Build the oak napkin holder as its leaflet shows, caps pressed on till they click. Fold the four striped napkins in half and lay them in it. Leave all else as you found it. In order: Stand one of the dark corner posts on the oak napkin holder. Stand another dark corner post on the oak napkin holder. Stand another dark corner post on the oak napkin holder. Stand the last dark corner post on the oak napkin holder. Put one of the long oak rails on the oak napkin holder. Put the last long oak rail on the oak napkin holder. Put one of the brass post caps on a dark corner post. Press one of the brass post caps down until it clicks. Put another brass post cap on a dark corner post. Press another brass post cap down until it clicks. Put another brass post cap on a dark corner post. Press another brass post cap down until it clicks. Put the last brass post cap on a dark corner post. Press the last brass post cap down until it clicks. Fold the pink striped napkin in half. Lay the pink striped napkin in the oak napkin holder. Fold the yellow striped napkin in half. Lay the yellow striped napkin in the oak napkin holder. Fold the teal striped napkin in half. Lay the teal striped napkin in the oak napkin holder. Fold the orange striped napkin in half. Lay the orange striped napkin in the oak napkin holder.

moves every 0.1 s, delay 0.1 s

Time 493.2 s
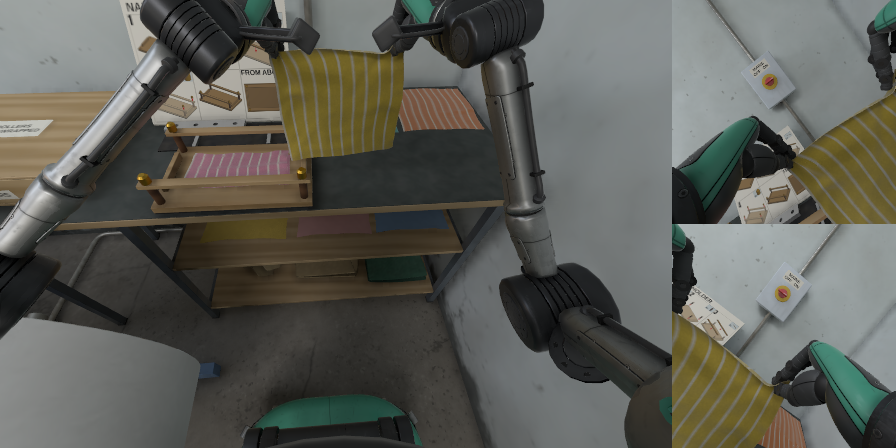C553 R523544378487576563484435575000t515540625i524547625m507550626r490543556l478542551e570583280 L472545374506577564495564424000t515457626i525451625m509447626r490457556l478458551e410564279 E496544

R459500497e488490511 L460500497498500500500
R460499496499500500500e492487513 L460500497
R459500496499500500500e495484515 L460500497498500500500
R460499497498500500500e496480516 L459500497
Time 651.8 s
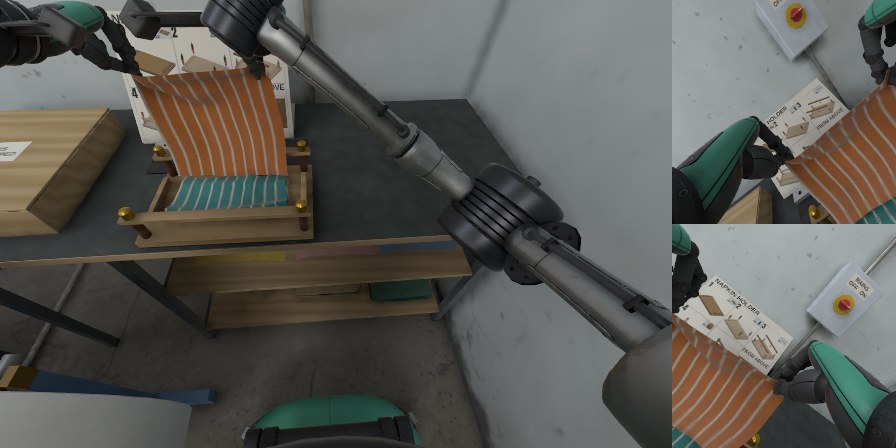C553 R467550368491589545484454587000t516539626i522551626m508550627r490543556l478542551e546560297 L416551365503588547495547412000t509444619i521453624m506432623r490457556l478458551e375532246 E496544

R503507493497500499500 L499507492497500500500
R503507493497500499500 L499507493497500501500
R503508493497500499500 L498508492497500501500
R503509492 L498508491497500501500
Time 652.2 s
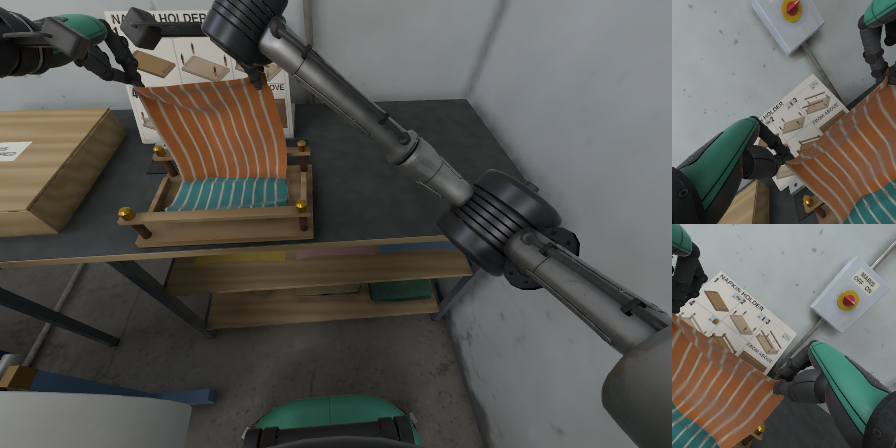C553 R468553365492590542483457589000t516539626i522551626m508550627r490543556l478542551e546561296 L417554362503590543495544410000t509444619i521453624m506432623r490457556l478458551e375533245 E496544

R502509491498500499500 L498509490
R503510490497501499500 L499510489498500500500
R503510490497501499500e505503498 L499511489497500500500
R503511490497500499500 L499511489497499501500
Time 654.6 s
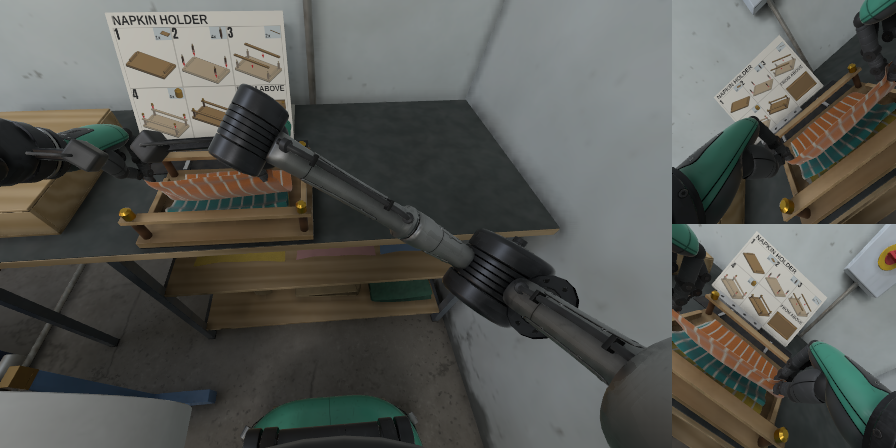C553 R469579338495598521482479596000t516539626i522551626m508549627r490543556l478542551e551577288 L419580335502598522495522403000t509444619i521453624m506432623r490457556l478458551e372533228 E496544

hold
hold
R502498502 L498497502
R502495505501500500500 L498495504
R502492508 L498492508501500501500
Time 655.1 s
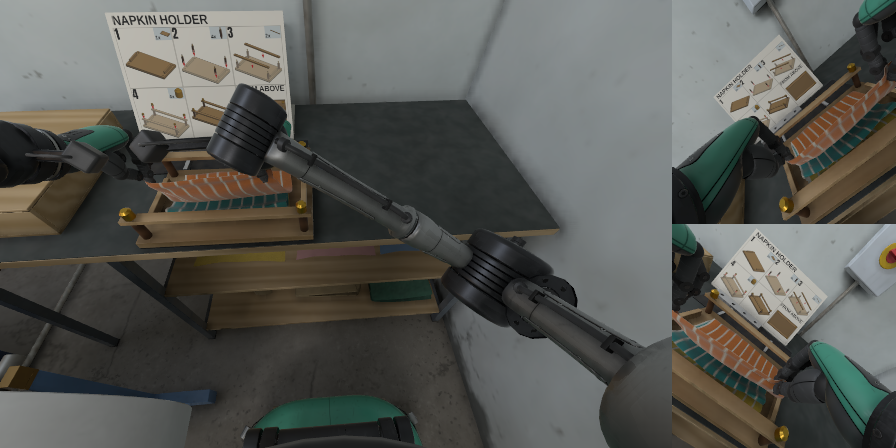C553 R469579338496598520482479596000t516539626i522551626m508549627r490543556l478542551e550577288 L418580335502598521494522402000t509444619i521453624m506432623r490457556l478458551e372533228 E496544

R501490511501500500500 L497490510
R501487514502500500500e500490507 L497486513502500500500
R501485516503500500500 L497484515503499500500
R502484516 L497483516
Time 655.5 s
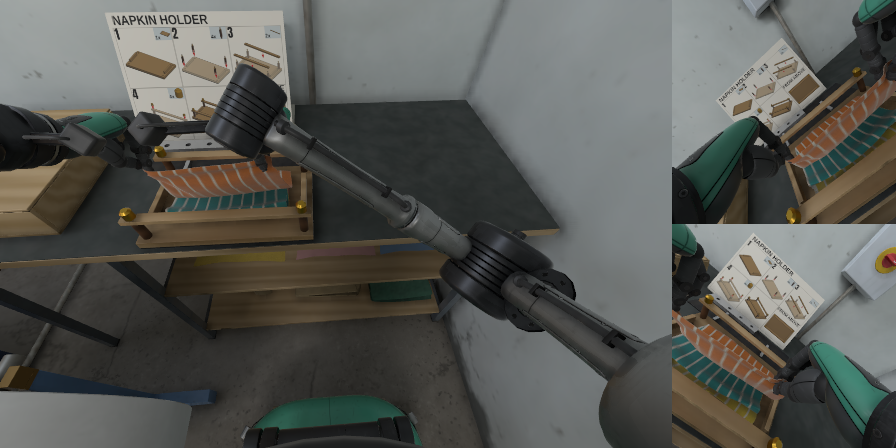C553 R469576342495597522482478596000t516539626i522551626m508549627r490543556l478542551e549574290 L418576339502597523494523403000t509444619i521453624m506432623r490457556l478458551e372533231 E496544

R501483516502500500500 L496483516502500501500
R501483517503500501500 L496482516503500501500
R501483517 L496482516503500500500
R502483516502500500500 L496482516503500500500
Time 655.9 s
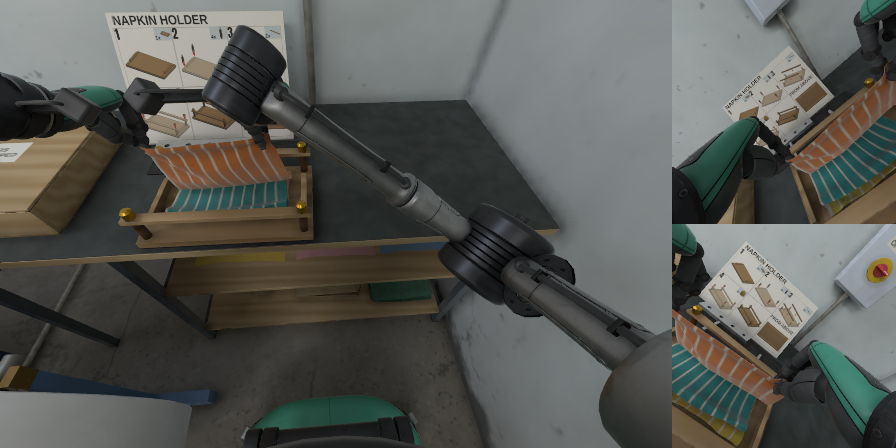C553 R469569349495597525482474595000t516539626i522551626m508549627r490543556l478542551e548570292 L418570345502597526495526404000t509444619i521453624m506432623r490457556l478458551e373534236 E496544

R502482517503500500500 L496482516503500500500
R502483517503500500500 L496483515
R502483516503500500500 L496483515502499501500
R502484515 L496483514503499501500
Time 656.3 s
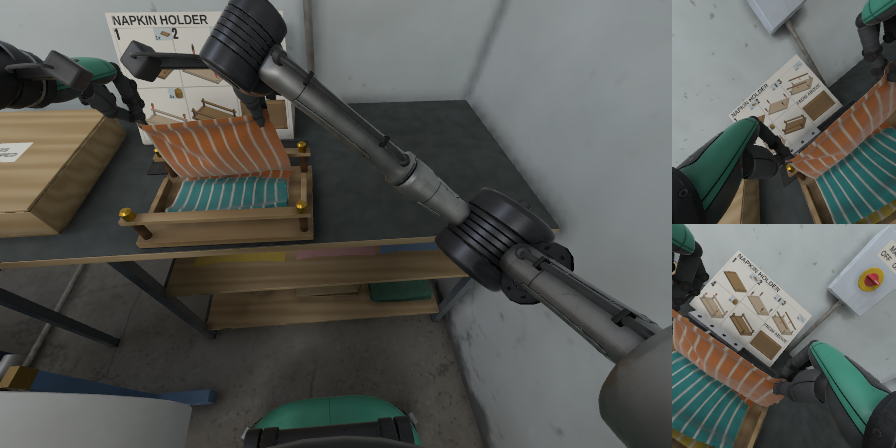C553 R468562355494596528482471594000t516539626i522551626m508549627r490543556l478542551e546565294 L417563352503596529494529404000t509444619i521453624m506432623r490457556l478458551e374533241 E496544

R502484514502501500500 L496484513
R502485512502501500500 L496485511502500500500
R502486511502500500500 L495486510502500500500
R502487510502500500500 L495486509e502495506
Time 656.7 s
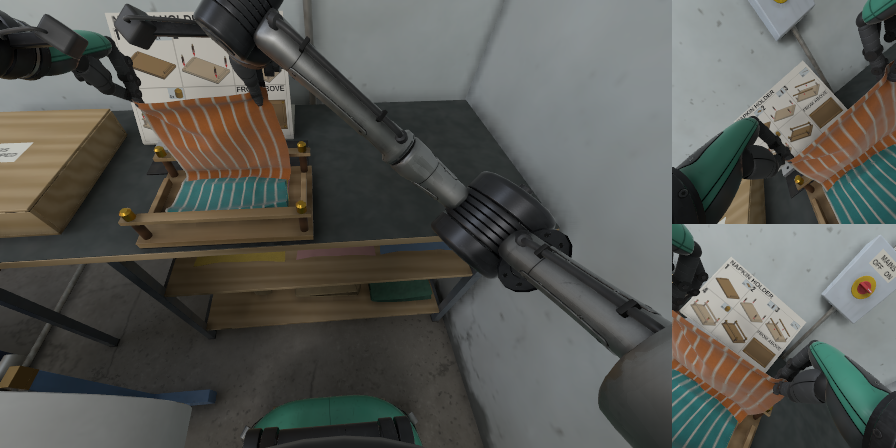C553 R468557360494595530482469594000t516539626i522551626m508549627r490543556l478542551e544561296 L417558357502595531495531405000t509444619i521453624m506432623r490457556l478458551e375533245 E496544

R503486510 L496485509502500501500
R503486510 L496485509
R503487511502500500500 L495487509
R502490510e503490505 L495489509501499501500
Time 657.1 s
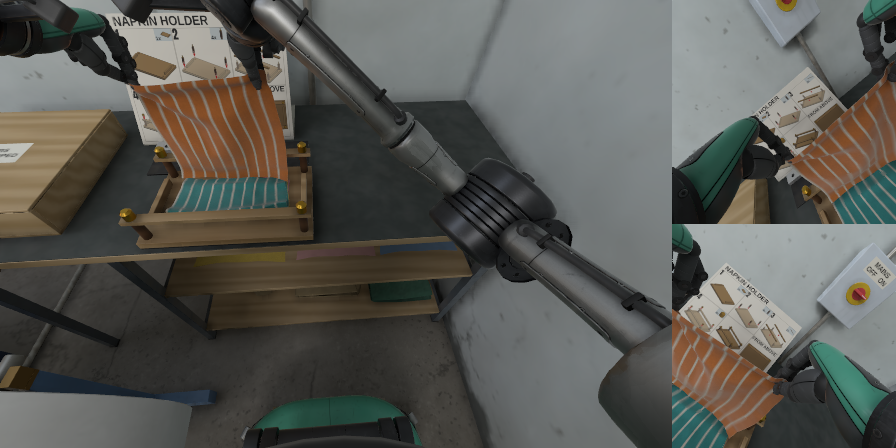C553 R468551365494595532482468593000t516539626i522551626m508549627r490543556l478542551e543557298 L416552361503594533494534406000t509444619i521453624m506432623r490457556l478458551e376532248 E496544

R503493509e506489505 L496492507502499501500
R503494507501501500500e506489504 L496494506
R503495507e505491503 L496495505
R503496506e504494502 L496496505501500500500
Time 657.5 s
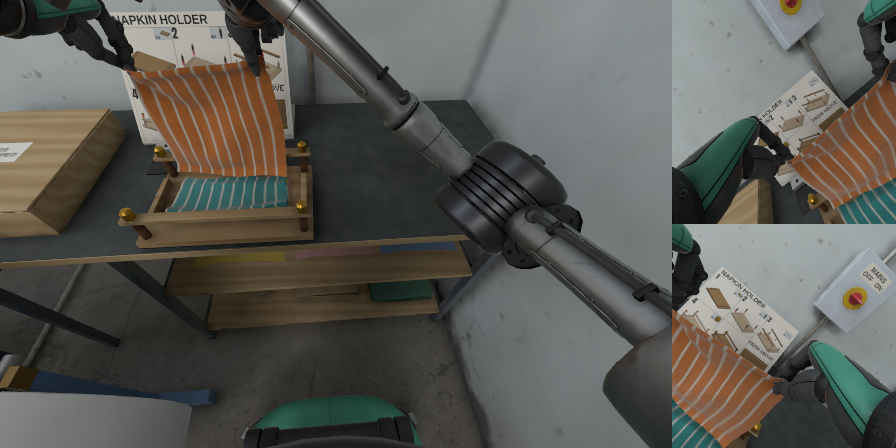C553 R468548368493594534482466592000t516539626i522551626m508549627r490543556l478542551e544553299 L416548364502594535495535406000t509444619i521453624m506432623r490457556l478458551e377531251 E496544

R504498506501500500500 L496497504
R504498505 L496497504
R504499504
hold
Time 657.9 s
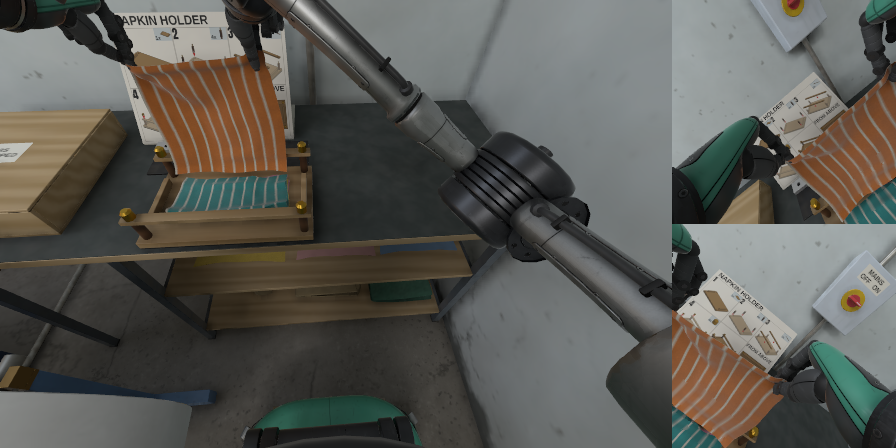C553 R468547370493594535482465592000t516539626i522551626m508549627r490543556l478542551e544551300 L416547366503593535495536407000t509444619i521453624m506432623r490457556l478458551e377531252 E496544

hold
hold
hold
hold
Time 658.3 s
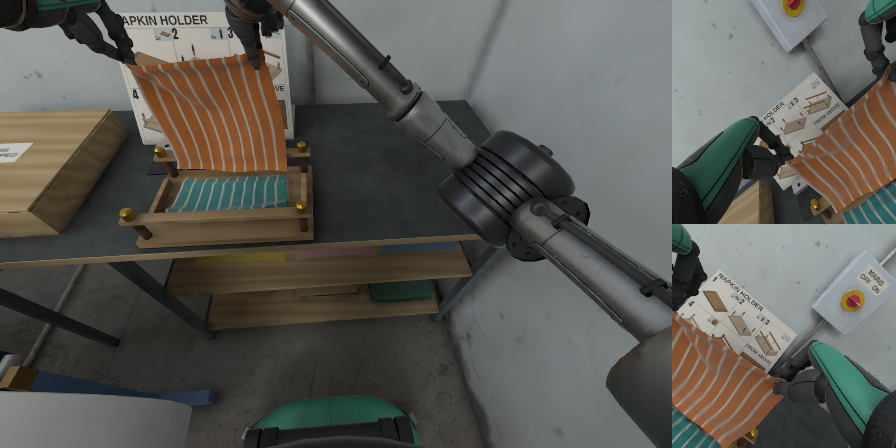C553 R468546370493594535482465592000t516539626i522551626m508549627r490543556l478542551e544551300 L416547367503593536495536407000t509444619i521453624m506431623r490457556l478458551e378531252 E496544

hold
hold
hold
hold
hold
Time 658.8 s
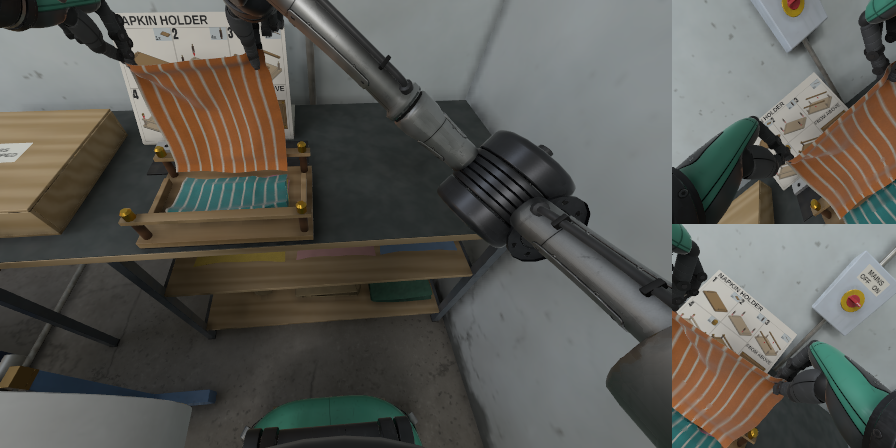C553 R468546370493594535482465592000t516539626i522551626m508549627r490543556l478542551e544551300 L416547367503593536495536407000t509444619i521453624m506431623r490457556l478458551e378531252 E496544

hold
hold
hold
hold
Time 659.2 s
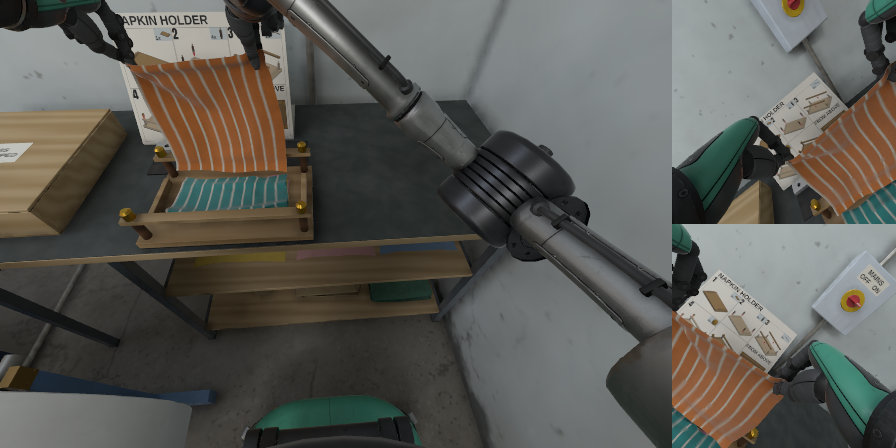C553 R468546370493594535482465592000t516539626i522551626m508549627r490543556l478542551e544551300 L416547367503593536495536407000t509444619i521453624m506431623r490457556l478458551e378531252 E496544

R503499500 L497499499
R503498499 L497498498
R504497497 L497497496
R504496495 L497496494
R504496494 L497495492
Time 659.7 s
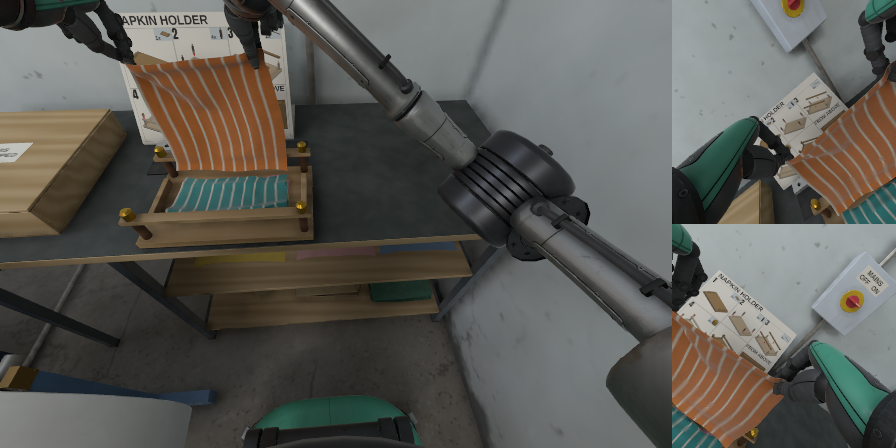C553 R467546369493593535482464592000t516539626i522551626m508549627r490543556l478542551e544551300 L416546366503593536495536407000t509444619i521453624m506431623r490457556l478458551e377531252 E496544

R503495493499501499500 L498494491
R503494491 L498494490499499501500
R503493489 L498494488
R504495489499500499500 L498495487499500501500
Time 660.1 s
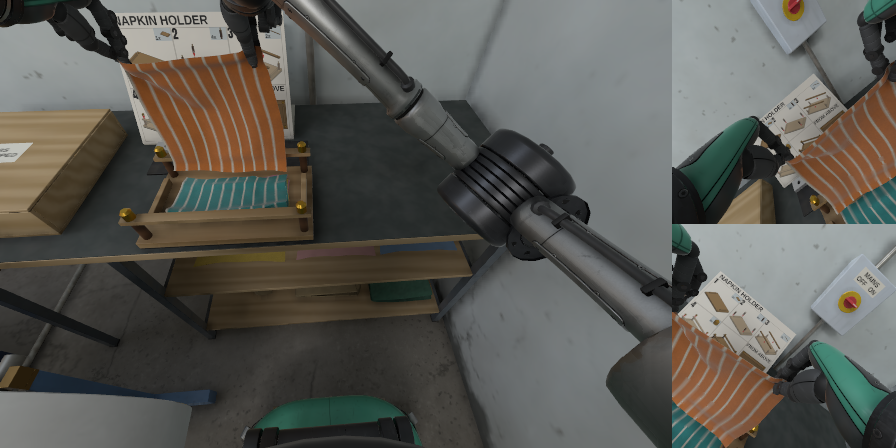C553 R468544366493594534483465592000t516539626i522551626m508549627r490543556l478542551e544551300 L416545363502594535495535407000t509444619i521453624m506431623r490457556l478458551e376531250 E496544

R504496488 L498496487
R504497488e505498501 L498497487499500500500
R504498487499501500500e507496502 L498498486
R504498487e508495503 L499498486
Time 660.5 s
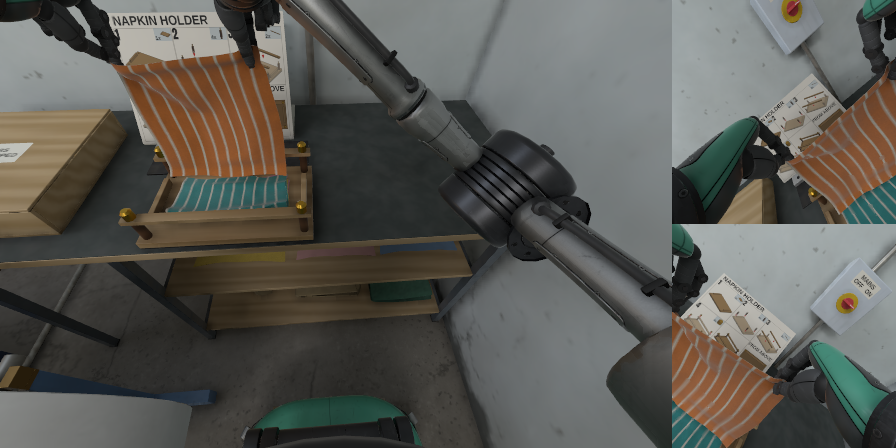C553 R468542361493594533482466592000t516539626i522551626m508549627r490543556l478542551e545551300 L416543357502594534495534406000t509444619i521453624m506431623r490457556l478458551e375530246 E496544

R503499487499500499500e507496502 L499498486499500501500
R503499488499500499500e507496502 L498498486
R503499487e507495502 L498498486
R503499487499500500500e507495502 L498500486499500500500
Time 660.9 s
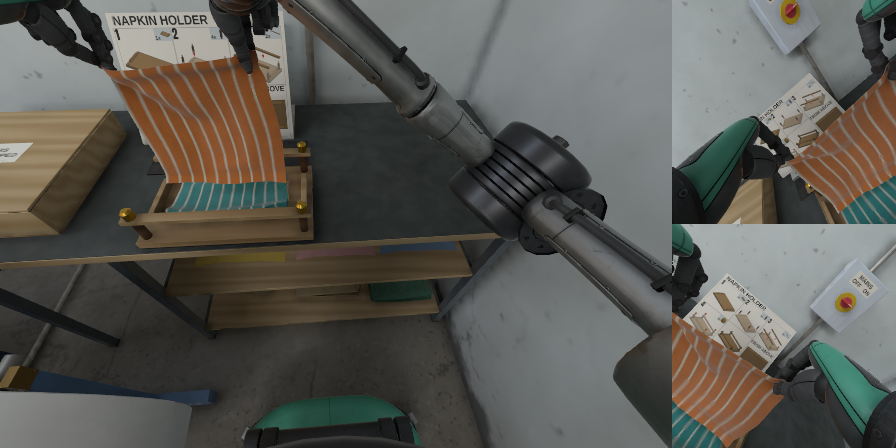C553 R468542355494594532482467593000t516539626i522551626m508549627r490543556l478542551e547549301 L417543352502594533494533406000t509444619i521453624m506431623r490457556l478458551e374530242 E496544

R504498487e507494502 L499499486
R504499487e506494502 L499499486
R503499487499500499500e506494502 L499499486499499501500
R503499488e505493502 L498499487
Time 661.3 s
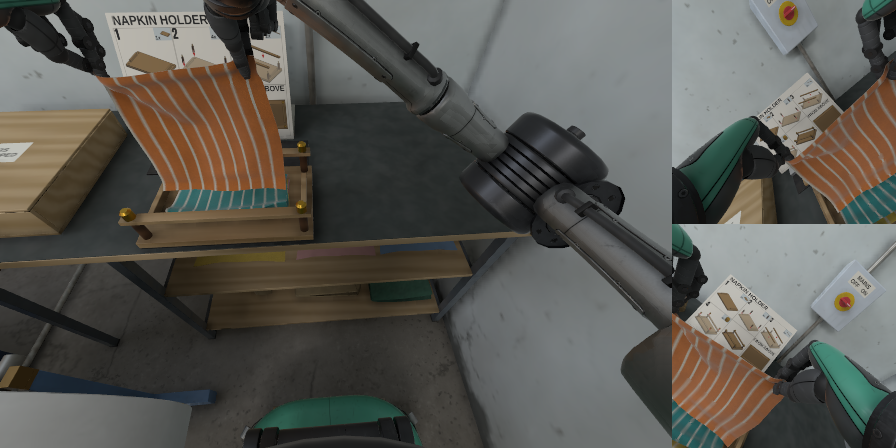C553 R469541350493595532482467593000t516539626i522551626m508549627r490543556l478542551e550547301 L417543346502594533494533406000t509444619i521453624m506432623r490457556l478458551e373530238 E496544

R503499490e505493501 L498499489499500500500
R503499492499501500500e505493501 L498499491
R503499493e505492501 L498499492
R503500495e505493502 L498500494
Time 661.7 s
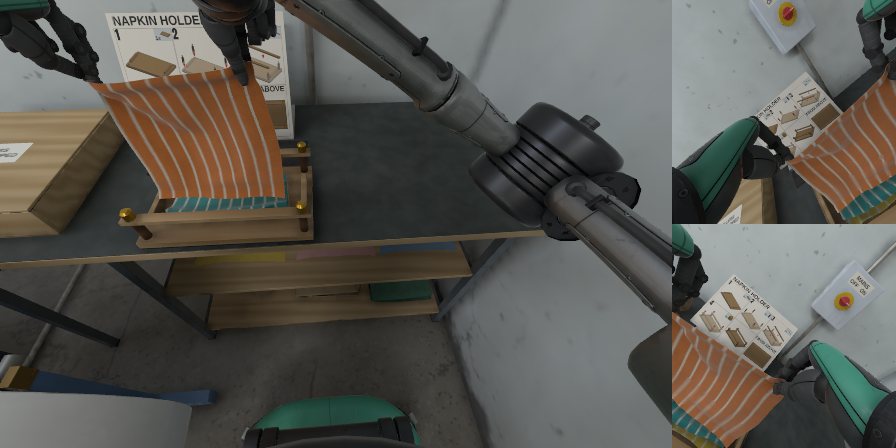C553 R469541345494595531482468593000t516539626i522551626m508549627r490543556l478542551e552545302 L417542342502595532495532405000t509444619i521453624m506432623r490457556l478458551e372530234 E496544

R503499497e505493502 L498499496
Re504495501
L498499499
hold
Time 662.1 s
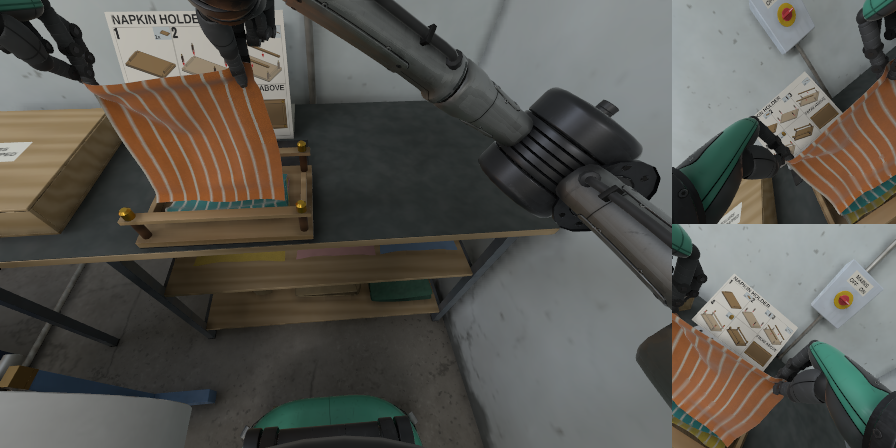C553 R469541343494595530483469593000t516539626i522551626m508549627r490543556l478542551e553542302 L418542340502595532495532405000t509444619i521453624m506432623r490457556l478458551e372529232 E496544

hold
hold
R502500501
hold
hold
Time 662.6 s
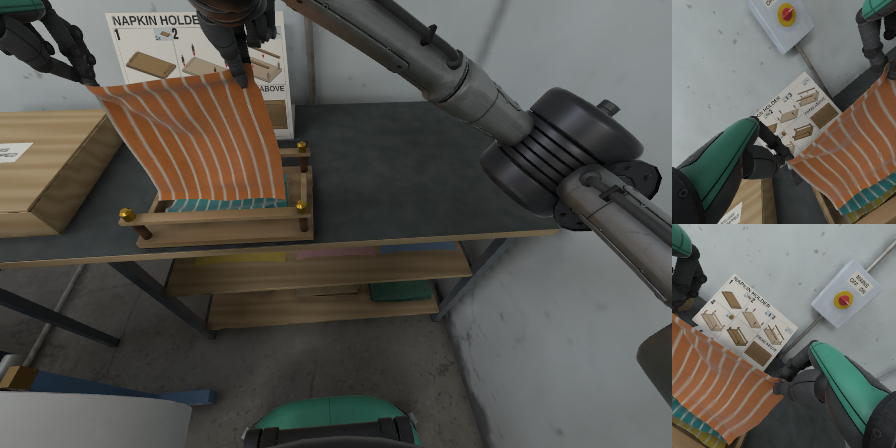C553 R469541343494595530483469593000t516539626i522551626m508549627r490543556l478542551e553542302 L418542340502595532495532405000t509444619i521453624m506432623r490457556l478458551e372529232 E496544

R502500500499499500500e504496501 L497500499499499501500
R501502500e506493501 L497502498
R501503500e506493501 L497503497
R501504499500499499500e506495500 L497504496500499500500
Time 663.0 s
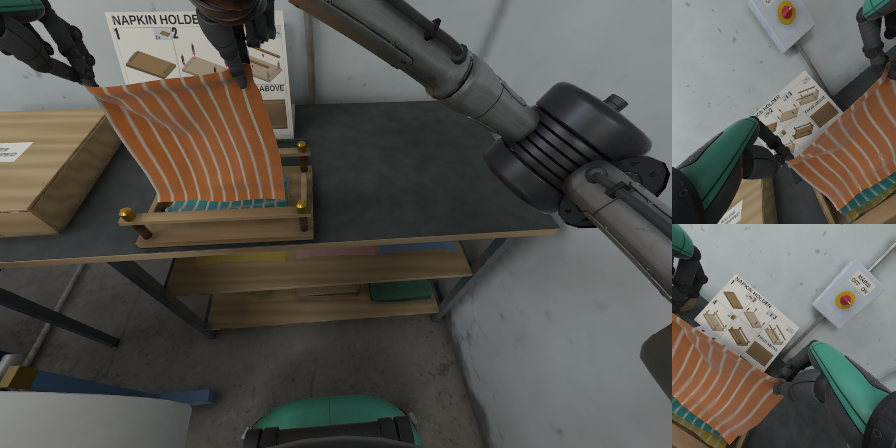C553 R469541343493595529482470594000t516539626i522551626m508549627r490543556l478542551e554540303 L418543339502595531495531405000t509444619i521453624m506432623r490457556l478458551e372529233 E496544

R501504499e506495501 L497505495499498500500
R501505499499499499500e506495501 L497506495
R501506500499499500500e506496500 L497507496499498501500
R501506500499499500500e506497500 L497507497
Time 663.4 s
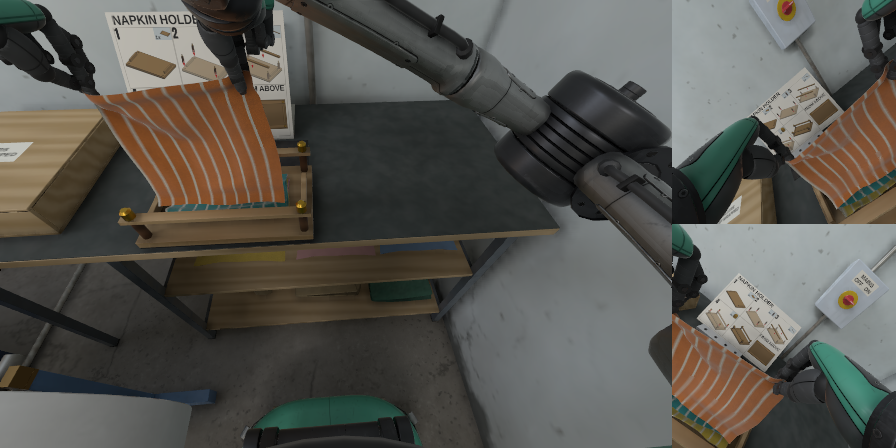C553 R469543342494596529480470593000t516539626i522551626m508549627r490543556l478542551e556538303 L417545338502595530497530405000t509444619i521453624m506432623r490457556l478458551e372530231 E496544

R502506500 L497507498
R502507500499500499500 L498507498499500500500
R502506501 L498505500
R502507501499500499500 L497506500
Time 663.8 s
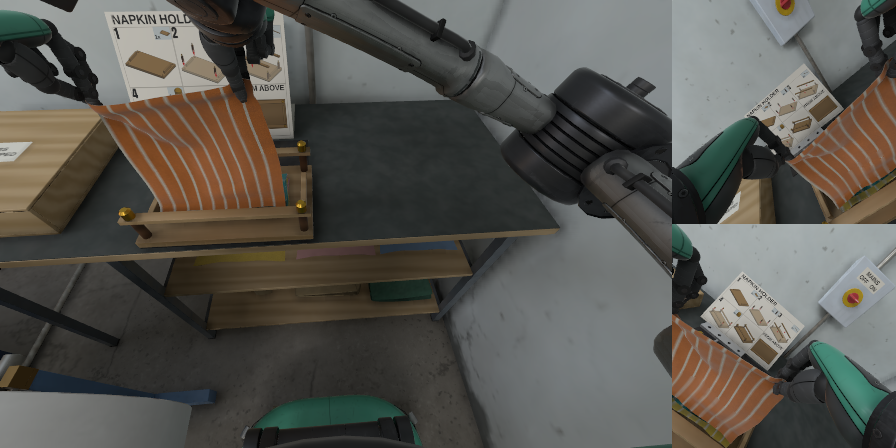C553 R468546342493596528479471594000t516539626i522551626m508549627r490543556l478542551e557538303 L417548337501596529498529404000t509444619i521453624m506432623r490457556l478458551e372530230 E496544

R502507502 L497507501499499501500
R502508503499500500500 L498507502
R502508505 L498508504499500500500
R502509507499500500500 L498508505499500500500
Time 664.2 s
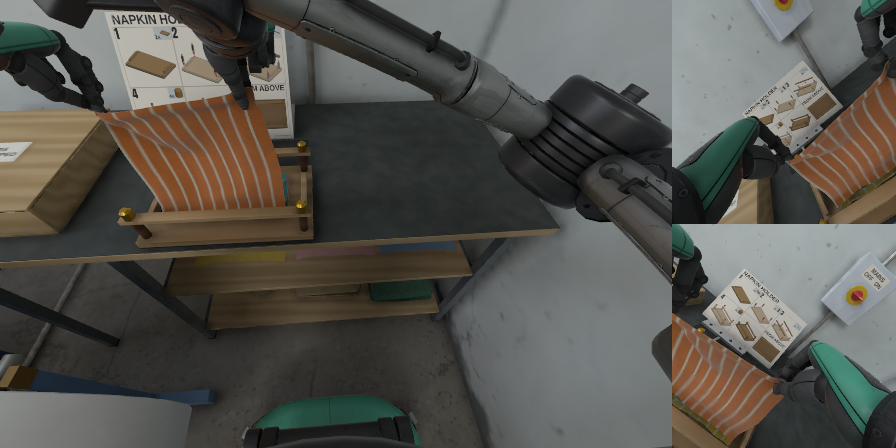C553 R468549342494596527479473594000t516539626i522551626m508549627r490543556l478542551e557539303 L417550337501596528498528404000t509444619i521453624m506432623r490457556l478458551e372530230 E496544

R502508507499500499500 L497508506
R502508508 L497508507499500501500
R502507508 L497508508
R502509509499501500500 L497508509499500500500
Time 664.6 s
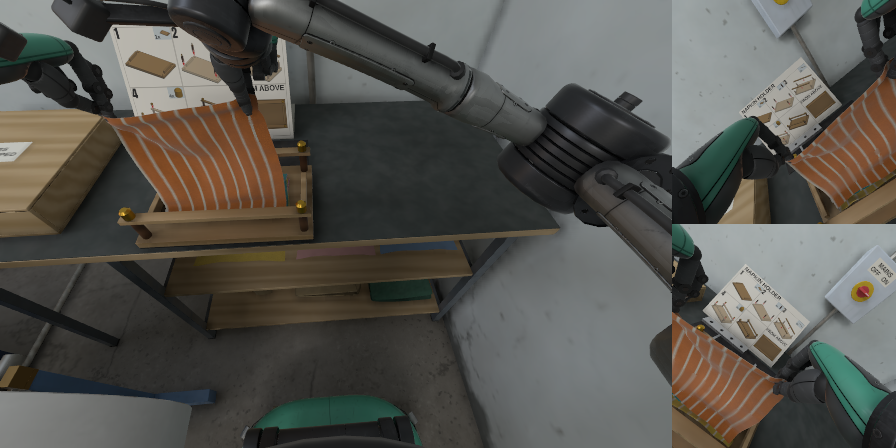C553 R468552345494597525479474594000t516539626i522551626m508549627r490543556l478542551e557541303 L417554340501596527498527404000t509444619i521453624m506432623r490457556l478458551e372531232 E496544

R502510511498501499500 L498509510499500500500
R502510512 L497510511498500501500
R502510512499500499500 L497510511
R502511512499501500500 L497510511499500501500
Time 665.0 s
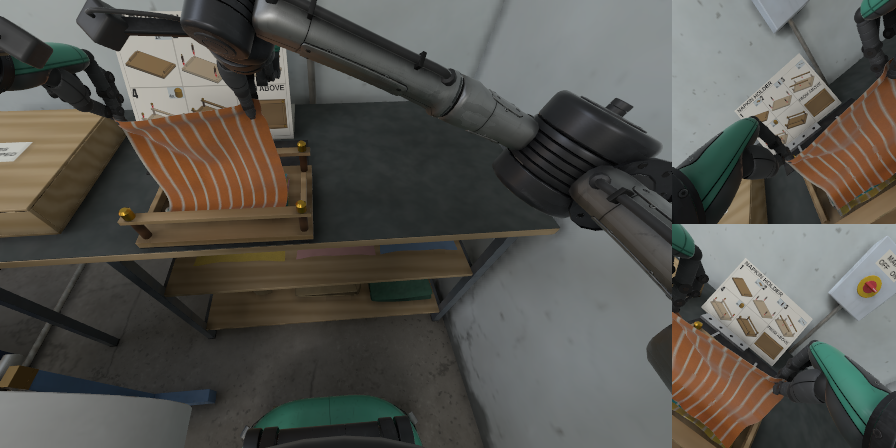C553 R468556349495597524479476595000t516539626i522551626m508549627r490543556l478542551e557542302 L417558344501597525498525403000t509444619i521453624m506432623r490457556l478458551e372532236 E496544

R502511512498501500500 L498510511499500500500
R502511512 L497511512498500500500
R502511513499501499500 L497511513
R502512513499501499500 L497512513499500501500e503499511
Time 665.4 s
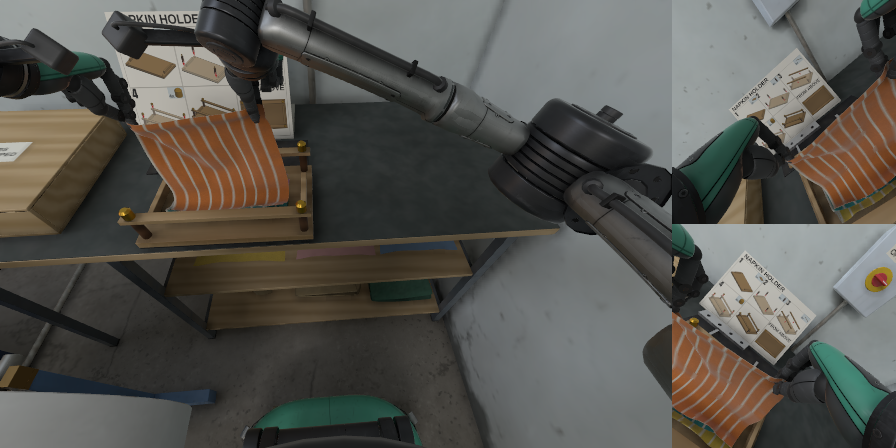C553 R468560353495598521479478595000t516539626i522551626m508549627r490543556l478542551e556544302 L416562348501597522497522403000t509444619i521453624m506432623r490457556l478458551e373533240 E496544

R502512513 L497512513499500501500
R502512513499500500500 L497511513499500501500
R502513513498500499500 L497512513
R502512514 L497511513499500500500
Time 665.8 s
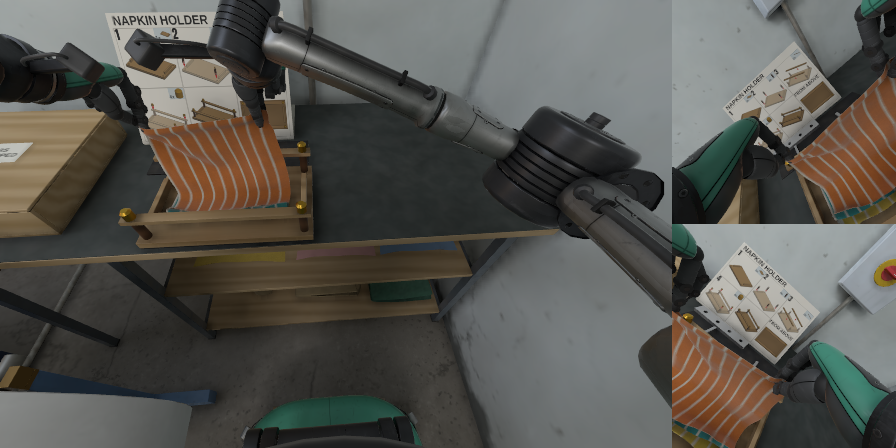C553 R468566358495598520480480596000t516539626i522551626m508549627r490543556l478542551e555545302 L416567354501598520497520402000t509444619i521453624m506432623r490457556l478458551e375533245 E496544

R502512513499501499500 L497512513
R502512513 L497511512499501501500
R502512512 L497511511
R502512512e499500500 L497511511
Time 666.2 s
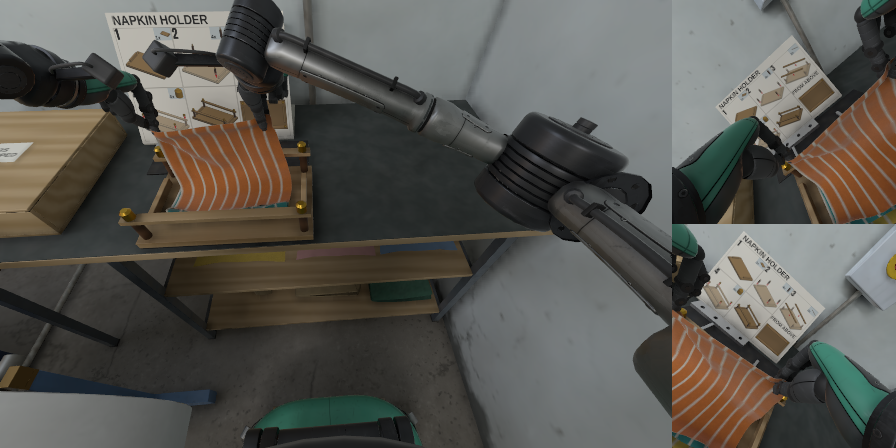C553 R467571363496598518480482596000t516539626i522551626m508549627r490543556l478542551e553547302 L416572359501598519496519402000t509444619i521453624m506432623r490457556l478458551e376535250 E496544

R502512512499501500500 L497512512
R502510511 L497511511499500500500
R502510509 L497509509
R503508508 L497506507
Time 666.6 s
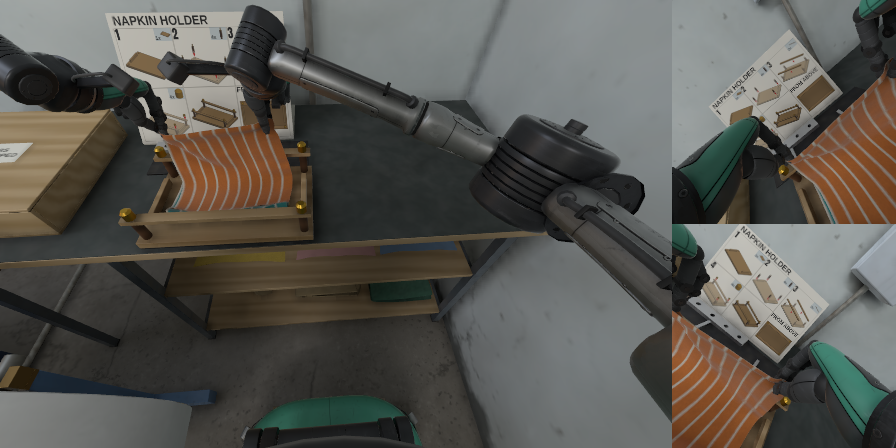C553 R467575367496599517481483597000t516539626i522551626m508549627r490543556l478542551e552547301 L416577363501598518495518402000t509444619i521453624m506432623r490457556l478458551e378536254 E496544

R503505506 L498505505
R503503504 L498503503
hold
hold
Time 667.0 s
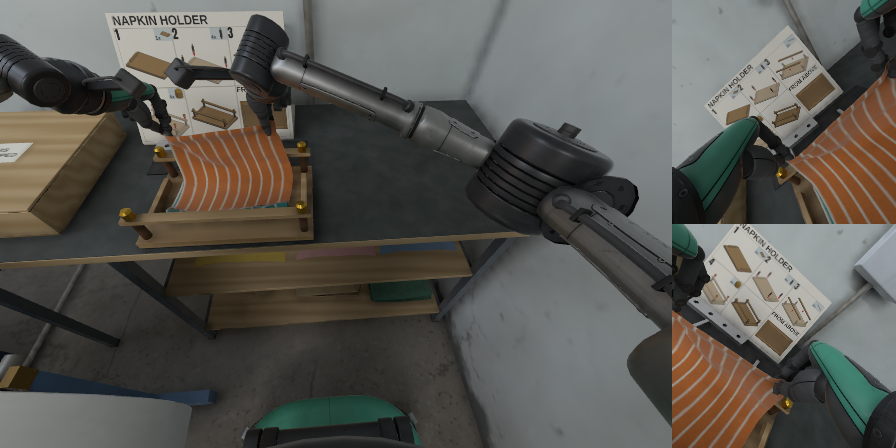C553 R467578369496598517481483597000t516539626i522551626m508549627r490543556l478542551e551548301 L416579366502598518495518402000t509444619i521453624m506432623r490457556l478458551e379537256 E496544

hold
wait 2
R503501500 L498501499
R503503498 L498503497
R503506497 L499506495501500501500
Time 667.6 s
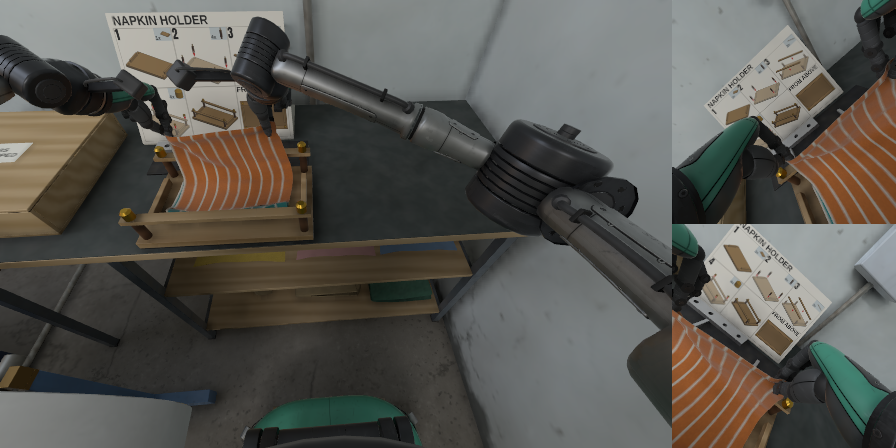C553 R467578369496598517481483597000t516539626i522551626m508549627r490543556l478542551e551548301 L416579366502598518495518402000t509444619i521453624m506432623r490457556l478458551e379537256 E496544

R504508495501500499500 L499508494
R504511494502500500500 L500510492502500500500
R504513492502500500500 L500511491
R504513491502500500500 L500512490502500500500
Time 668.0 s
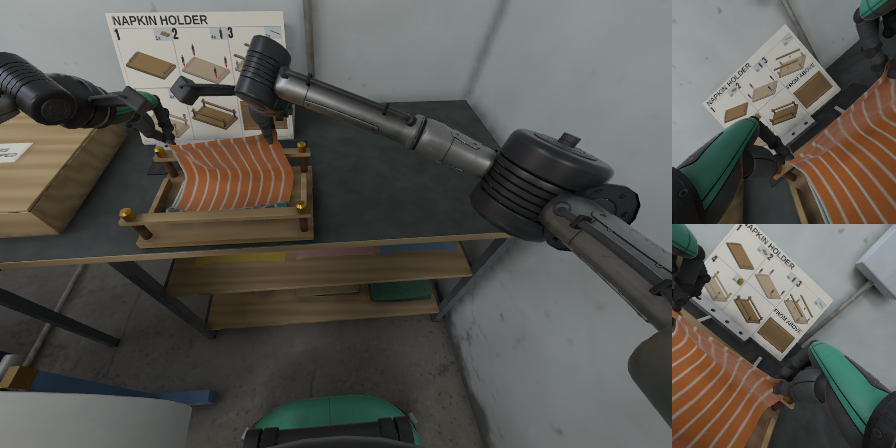C553 R468582367496598519481481596000t516539626i522551626m508549627r490543556l478542551e553550301 L416583363502598520495520402000t509444619i521453624m506432623r490457556l478458551e378538253 E496544

R504512491502500500500 L499512490502499500500
R504513491502500500500 L499513489502499500500
R503513491502500500500 L499512489502500501500
R503513491502500500500 L499512489502500501500
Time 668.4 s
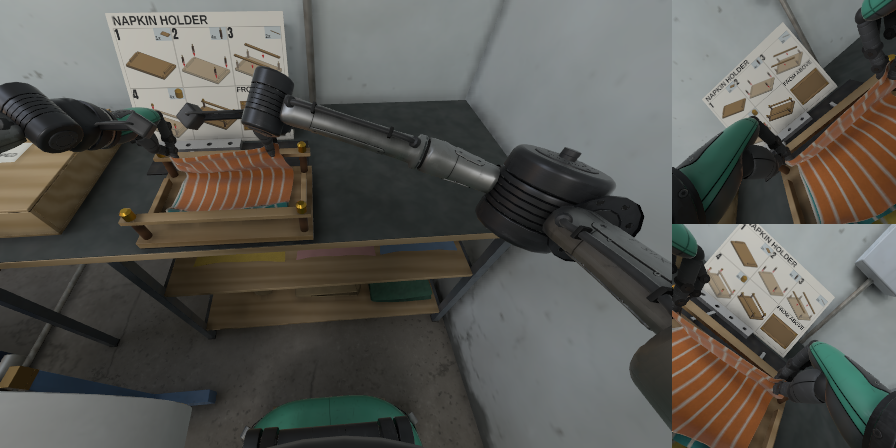C553 R468586363495598521480478596000t516539626i522551626m508549627r490543556l478542551e556554300 L417587360502598522496522403000t509444619i521453624m506431623r490457556l478458551e377539250 E496544

R503513492502500500500 L499512490502499500500
R503512492 L499511491502499500500
R503510493502500500500e506503499 L499509492502500500500
R503508494 L499508492502500500500
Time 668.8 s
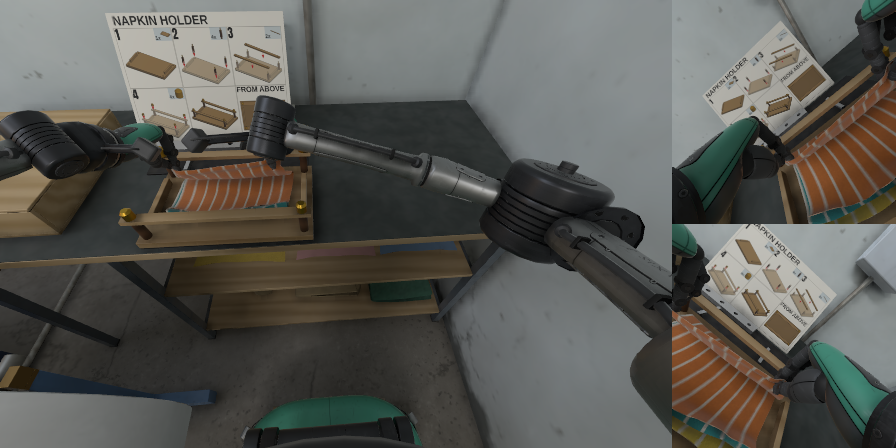C553 R468592359494597524480476595000t516539626i522551626m508549627r490543556l478542551e558557299 L417593356501597525497525403000t509444619i521453624m506431623r490457556l478458551e376540246 E496544

R503508494502500500500 L499508492502500500500
R503509494 L499508493
R503509493502500500500 L499508493501500500500
R503508494 L499507494502500500500
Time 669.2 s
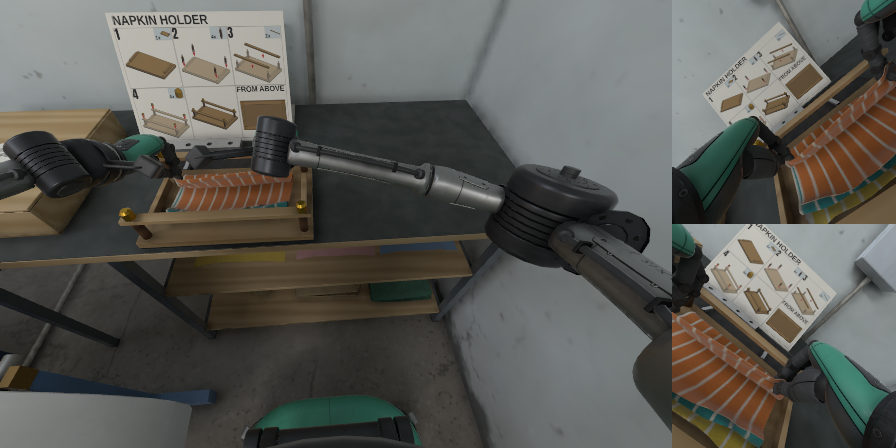C553 R469595357494596526480473594000t516539626i522551626m508549627r490543556l478542551e560559298 L418596353502596527496527404000t509444619i521453624m506431623r490457556l478458551e375540243 E496544

R503507496501501500500 L499506495
R503505497501501500500 L499505496
R502504498 L498503497501500501500
hold
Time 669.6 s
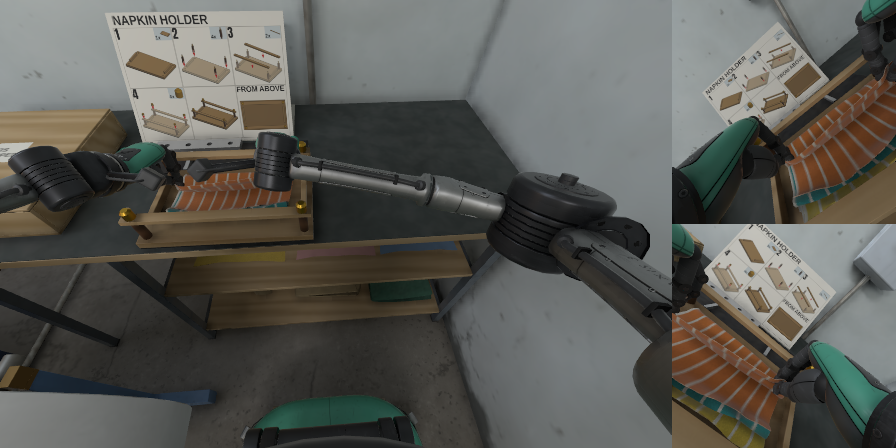C553 R469597355493596528481471594000t516539626i522551626m508549627r490543556l478542551e561561297 L418598351502596529496529404000t509444619i521453624m506431623r490457556l478458551e374541242 E496544

R502501500
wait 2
R503500500500500499500 L498500499
L498500498499500500500
R502501499499500499500 L498500498498500500500
